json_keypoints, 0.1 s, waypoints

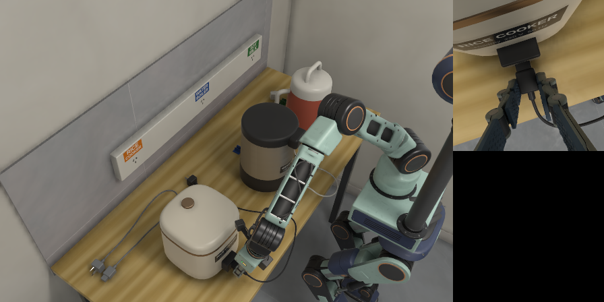R 283 502 59, 27 -5 -96, -10 -99 3, 26. Base. Camera -53 1076 1273, 39 -56 -73, -82 -57 1
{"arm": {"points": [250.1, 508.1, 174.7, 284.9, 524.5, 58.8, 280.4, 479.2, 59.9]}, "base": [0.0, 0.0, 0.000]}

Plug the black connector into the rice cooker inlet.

{"arm": {"points": [268.3, 505.0, 174.6, 302.5, 509.5, 59.3, 300.7, 489.5, 59.7]}, "base": [0.5, 0.2, -0.001]}
